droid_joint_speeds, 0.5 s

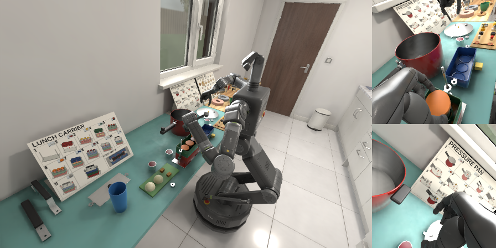R joints 95 46 -83 139 -121 96 -90, 376 -127 193, 0 0 -100, 100 0 0, 37, tips 15 11 124, 15 82 125, 6 43 74, -10 40 66, -21 39 59. L joints -28 59 39 139 100 -77 -3, 244 262 142, -24 -29 -93, -76 64 0, 34, tips 16 -12 124, 15 -75 125, 6 -45 62, -10 -43 56, -22 -42 51. Torso joints 259. Base. Camera -166 1096 764, 43 -74 -51, -83 -54 9

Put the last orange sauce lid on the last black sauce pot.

[0.00, 0.00, 0.00, 0.00, 0.00, 0.00, 0.00, 0.62, 0.000, 0.000, 0.000, 0.000, 0.000, 0.000, 0.000, 0.000, 0.000, 0.000, 0.000, 0.000, 0.000, 0.000, 0.000, -0.04, -0.05, -0.09, -0.02, -0.09, 0.05, -0.08, 0.81, 0.000, 0.000, 0.000, 0.000, 0.000, 0.000, 0.000, 0.000, 0.000, 0.000, 0.000, 0.000, 0.000, 0.000, 0.000, 0.000, 0.000, 0.000, 0.000]
